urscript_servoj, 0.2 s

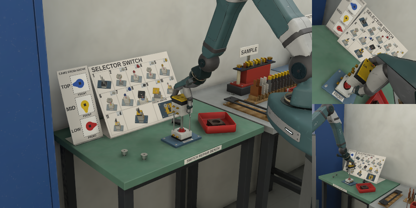R joints 60 36 123 -16 1, 328 -431 138, 1 0 -100, 49 -87 1, 53, tips 15 12 125, 24 80 125, 7 80 125. Torso joints 778. Base. Camera 698 1120 757, -16 -92 -36, -99 17 0
servoj([1.0453, 0.6286, 2.1451, -0.2837, 0.0131])
rq_move(114)
set_thumb([0.015, 0.012, 0.125])
set_index([0.024, 0.080, 0.125])
set_middle([0.007, 0.080, 0.125])
set_torso([0.778])
set_base([0.000, 0.000, 0.0000])

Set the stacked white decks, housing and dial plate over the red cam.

servoj([1.0468, 0.6373, 2.1445, -0.2919, 0.0115])
rq_move(153)
set_thumb([0.016, 0.029, 0.122])
set_index([0.023, 0.071, 0.124])
set_middle([0.006, 0.072, 0.123])
set_base([0.000, 0.000, -0.0002])
